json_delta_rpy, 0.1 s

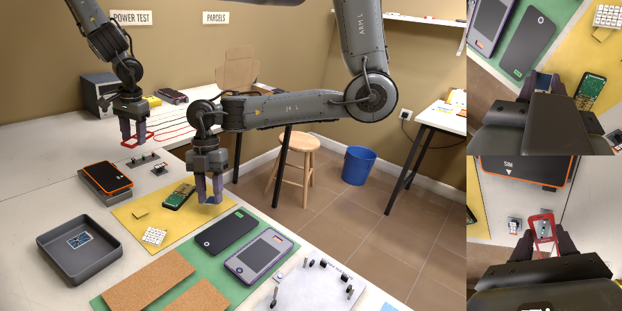R 287 -157 92, 0 0 -100, 35 -94 1, 46. L 270 173 50, 13 32 -94, 44 -87 -23, 33. Base. Camera 679 599 506, -65 -58 -49, -69 72 8

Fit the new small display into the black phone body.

{"right": {"grip": 0.39}, "left": {"position": {"x": 11.0, "y": -17.8, "z": -0.6}, "rotation": {"roll": -3.1, "pitch": 0.2, "yaw": -1.1}, "grip": 0.31}}
